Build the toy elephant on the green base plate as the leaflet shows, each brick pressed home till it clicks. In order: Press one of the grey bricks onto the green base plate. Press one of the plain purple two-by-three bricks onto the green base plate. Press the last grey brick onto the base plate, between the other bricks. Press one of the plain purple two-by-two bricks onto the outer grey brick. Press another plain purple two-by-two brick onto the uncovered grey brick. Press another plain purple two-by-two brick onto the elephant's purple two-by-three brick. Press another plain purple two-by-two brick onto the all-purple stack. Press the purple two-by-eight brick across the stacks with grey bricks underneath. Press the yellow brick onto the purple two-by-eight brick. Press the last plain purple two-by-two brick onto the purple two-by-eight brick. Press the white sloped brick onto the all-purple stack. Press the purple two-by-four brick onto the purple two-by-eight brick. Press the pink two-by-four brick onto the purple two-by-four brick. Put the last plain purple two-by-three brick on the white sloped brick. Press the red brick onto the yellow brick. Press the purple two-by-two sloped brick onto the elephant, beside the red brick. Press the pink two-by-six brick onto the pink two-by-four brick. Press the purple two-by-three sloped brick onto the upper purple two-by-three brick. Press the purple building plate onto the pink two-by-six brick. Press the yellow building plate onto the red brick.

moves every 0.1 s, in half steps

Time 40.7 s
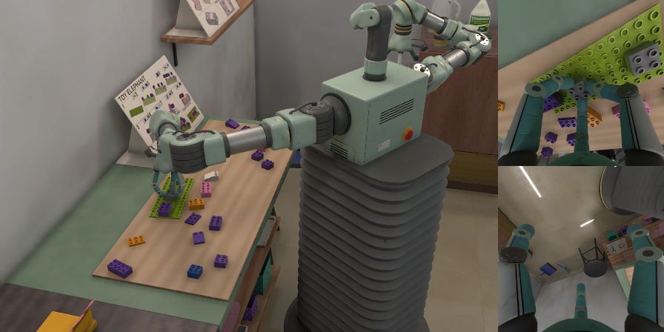C532 R631705745500600500404500471142t500418647i571541647m429541647e692678730 L428755628499600493515507599025t500517643i520491645m479491645e454684567

L500500500
L503500503
L503502503
L504504499
L501510498
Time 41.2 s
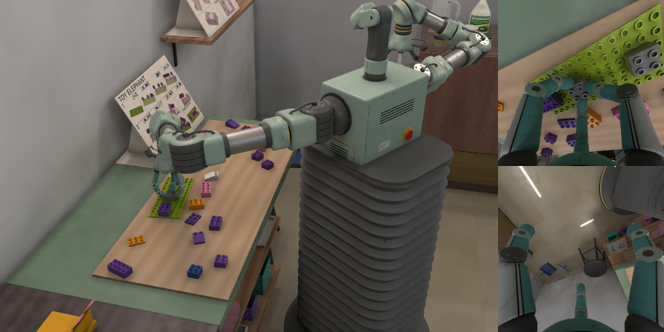C532 R631705745500600500404500471142t500418647i571541647m429541647e692678730 L428755628499600493515507599025t500517643i520490645m480490645e454684567

L501516498t500485493
L501518498
L501514498
hold
hold
L501504498t500489495i475511486m525511486
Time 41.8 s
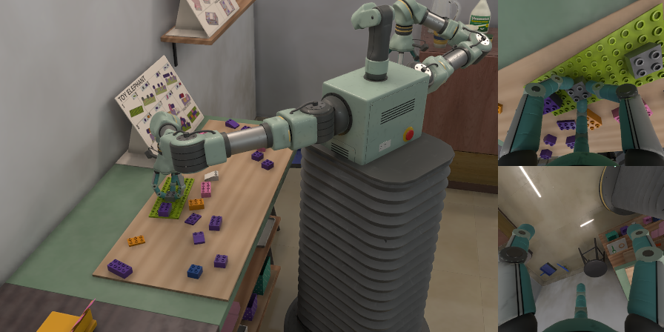C532 R631705745500600500404500471142t500418647i571541647m429541647e692678730 L428756628498600493515507599025t500516643i520490645m480490645e454685568

L501498498t500496498i490504496m510504496
L501496498500500500500t500501500i501500500m500500501
Lt500502500i501499500m499499500
Lt500503500i502499500m498499500
Lt500503500i502499500m498499500
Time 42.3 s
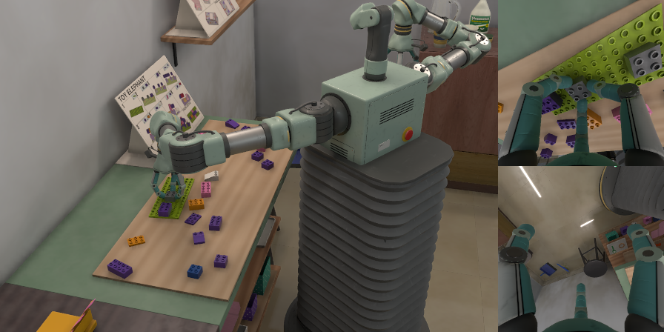C532 R631705745500600500404500471142t500418647i571541647m429541647e692678730 L428756628499600493515507599030t500519643i523489645m477489645e454684567

Li502499500m498499500
L501498498i501499500
Lt500503501m500499500
L501498498t500506502i501498501m500498501
Lt500507502i501498501m499498501
Lt500506502i501498501m499498501
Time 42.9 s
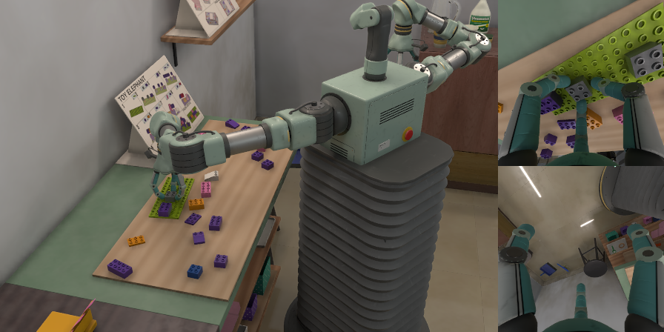C532 R631705745500600500404500471142t500418647i571541647m429541647e692678730 L428756628498600493515507599040t500527645i525487646m475487646e454684567

Li501498500
Lt500502501
Li501499500m499499500
hold
L501488498t500504500i503498500m497498500
L502472499m497498500
L514456512500494500500t500503500e495484506
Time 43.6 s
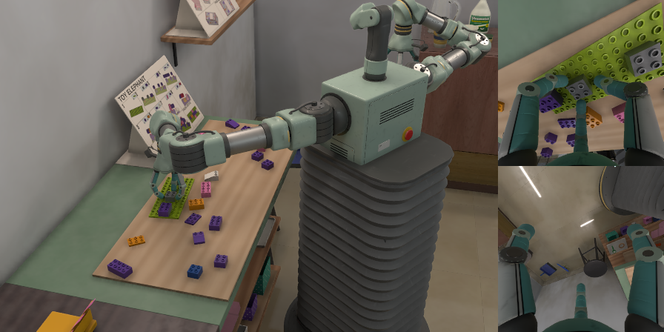C532 R631705745500600500404500471142t500418647i571541647m429541647e692678730 L428755628499600493515507599046t500531647i527485646m473485647e454684567

L537446533502484499500e491482519
L566446560502472499500e488484535
L594454583502460499500e483488553
L609462599502452499500
L616472603504450499500
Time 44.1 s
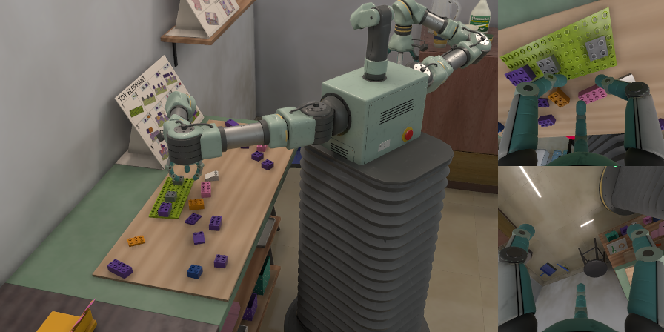C532 R631705745500600500404500471142t500418647i571541647m429541647e692678730 L440745639500600494496506600050t500533646i529483646m471484647e451681575

L617478605504448501500
L619486604504448501500
L617490605504448501500
L617494605504448499500
L617498605504448499500
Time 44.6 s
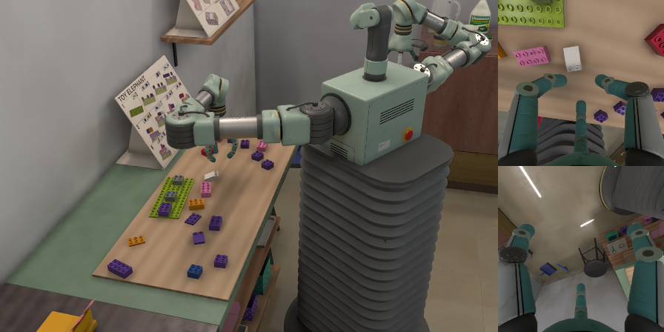C532 R631705745500600500404500471142t500418647i571541647m429541647e692678730 L469741666501600497455503589050t500533646i529483646m471484647e447683600

L619502604504448501500
L611508598504450501500
L599514587504456501500
L577518569502464501500
L556522548502474501500
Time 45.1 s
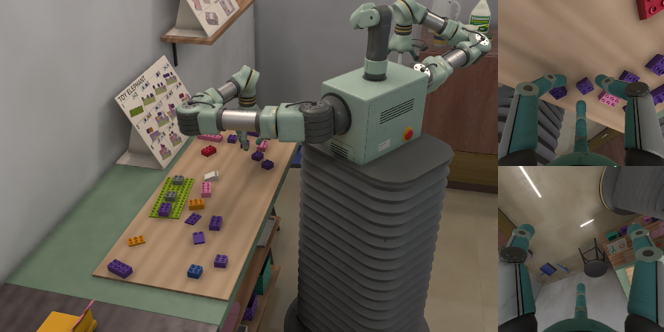C532 R631705745500600500404500471142t500418647i571541647m429541647e692678730 L491743686500600499428501570050t500533646i529483646m471484647e452689630

L533522526
L515522508502494499500
L502514501
L499506498
L499500498500500500500
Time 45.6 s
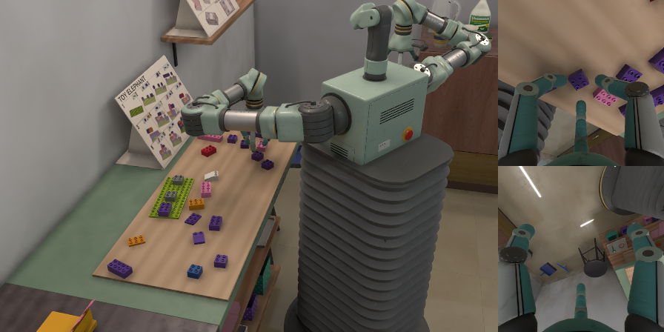C532 R631705745500600500404500471142t500418647i571541647m429541647e692678730 L497748691500600500422500563050t500533646i529483646m471484647e454693635

hold
hold
L502516499
L502534501
L502544499
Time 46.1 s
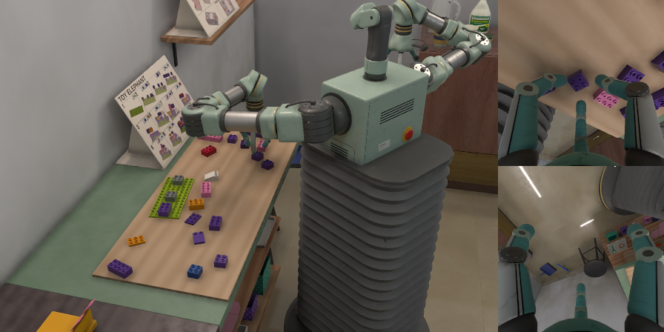C532 R631705745500600500404500471142t500418647i571541647m429541647e692678730 L497751691500600500422500563050t500533646i529483646m471484647e455695635

L500538500
L499526498
L499514498
hold
hold
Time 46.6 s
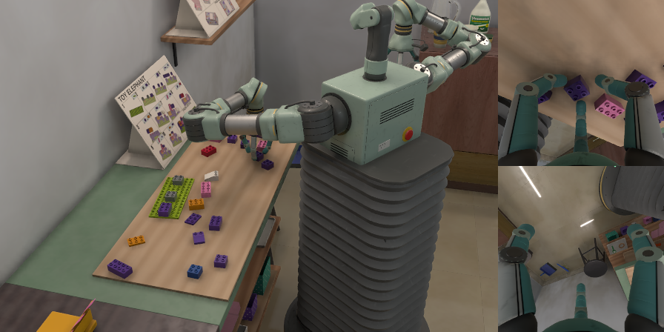C532 R631705745500600500404500471142t500418647i571541647m429541647e692678730 L497756692500600500422500563050t500533646i529483646m471484647e455698635

hold
Lt500492500i494504500m507504500
Lt500488500i490506500m510506500
Lt500488500m510506500
Li490505500m509505500
Lt500495500i501499500m500499500
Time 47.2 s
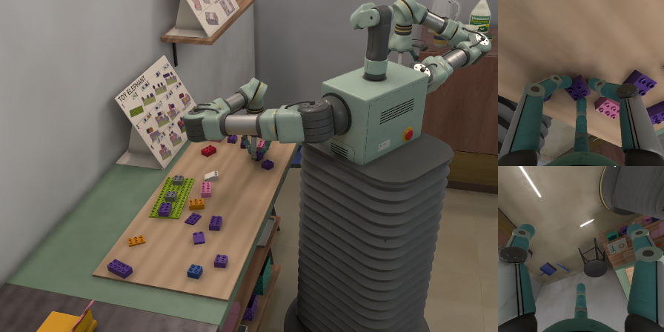C532 R631705745500600500404500471142t500418647i571541647m429541647e692678730 L497756691500600500422500563031t500521647i522488647m478488648e455698635

Lt500499499i496501498m505502498
Lt500495497i490505495m511505494
Lt500491495i483509492m518509491
Lt500488494i479510490m521510489
hold
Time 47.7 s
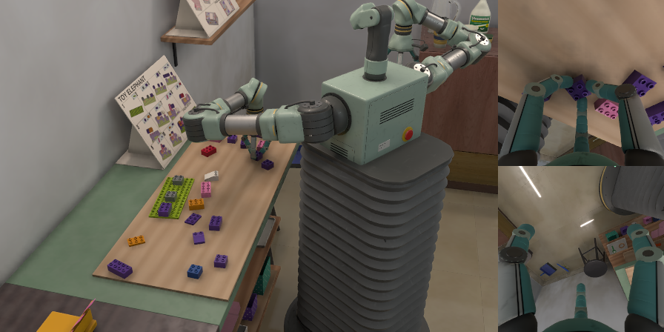C532 R631705745500600500404500471142t500418647i571541647m429541647e692678730 L497757692500600500422500563026t500517645i522490646m480491646e455699635

hold
hold
L499482496t500483491i471513483m528514483
L493466492500498500500t500479488i466516478m533516478
L468452478499492498500i466516477m534516477
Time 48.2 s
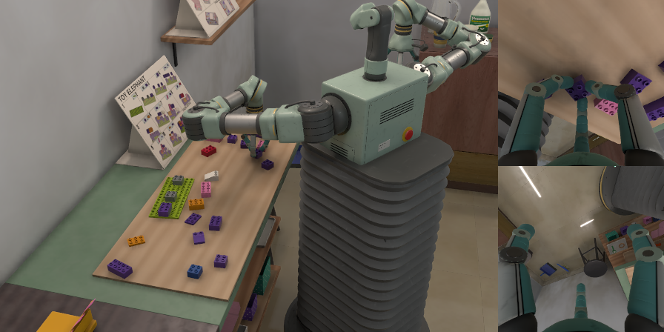C532 R631705745500600500404500471142t500418647i571541647m429541647e692678730 L496753691500600500422500562024t500515644i521490646m480491646e455697635

L440452460499486498500
L405456441499478498500
L384462426499474496500
L371468420497470497500
L368474416497470497500
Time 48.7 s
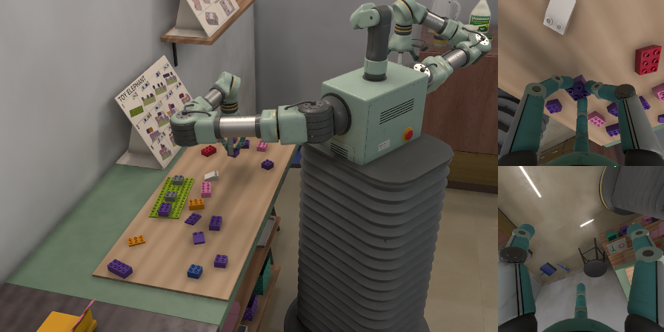C532 R631705745500600500404500471142t500418647i571541647m429541647e692678730 L474745677502600499412503547024t500515644i521490646m480491646e449690614

L369478418497470497500
L368484416499470496500
L368490416499470496500
L369494418499470498500
L381500425499472498500
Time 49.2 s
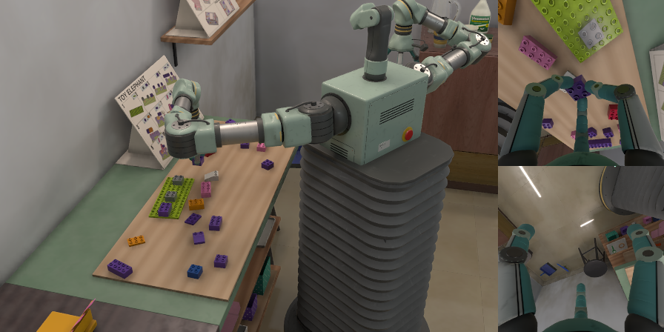C532 R631705745500600500404500471142t500418647i571541647m429541647e692678730 L444742659506600499403506525024t500515644i521490646m480491646e448686591

L398508437499476498500i465515477m534515477
L425516453498482501500
L451522469498488501500
L476522482
L491518492
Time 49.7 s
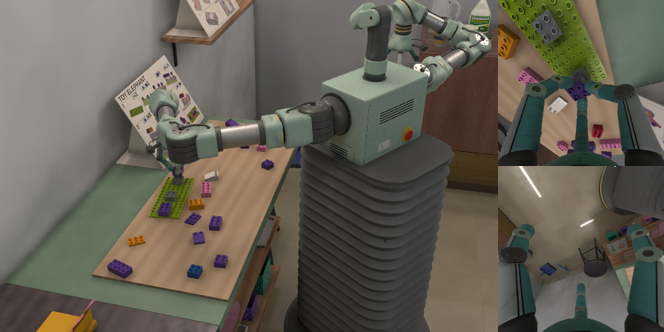C532 R631705745500600500404500471142t500418647i571541647m429541647e692678730 L430747651507600499401507514024t500515644i521490646m480491646e449687585

hold
hold
hold
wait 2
L500502500499502502500
L500506500499504504500
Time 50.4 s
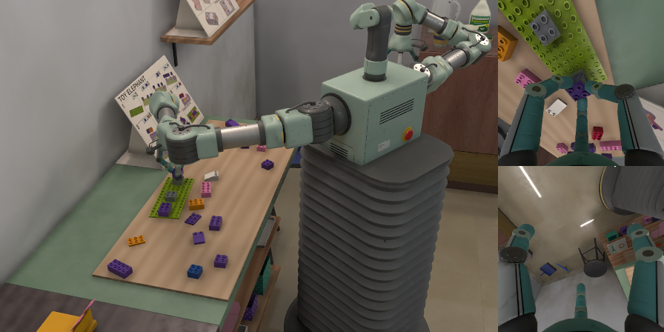C532 R631705745500600500404500471142t500418647i571541647m429541647e692678730 L430748651506600498401506515024t500515644i521490646m480491646e449687585

L499510498
L499510496t500481489i465515476m535514477
L499506498
L501502502
L502500501
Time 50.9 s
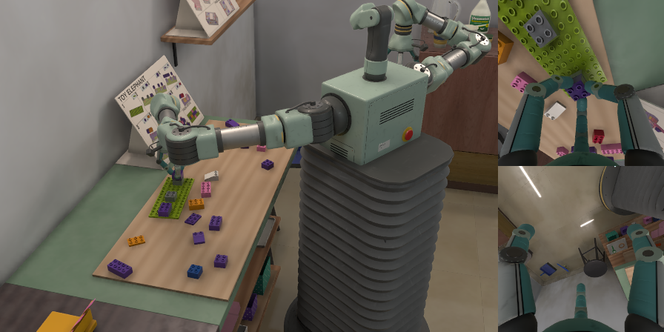C532 R631705745500600500404500471142t500418647i571541647m429541647e692678730 L430750651505600498401505516024t500515644i521490646m480491646e449688585

L504500499
L503502497
L501506496
L501512496
L501518498
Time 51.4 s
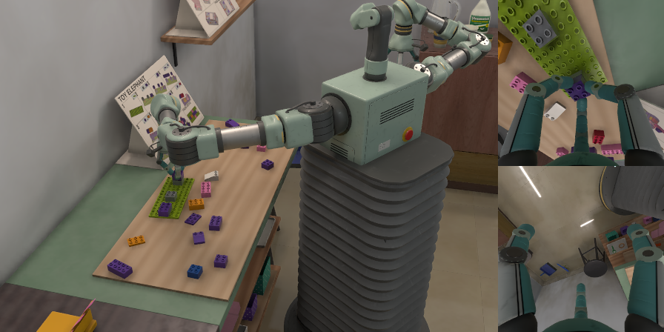C532 R631705745500600500404500471142t500418647i571541647m429541647e692678730 L430750651504600498401505516024t500515644i521490646m480491646e449688585

L501518498t500482490i464514476
L501516498
hold
hold
L501506498t500486493i473512484m527512484
L501498498t500495498i489504496m510504496
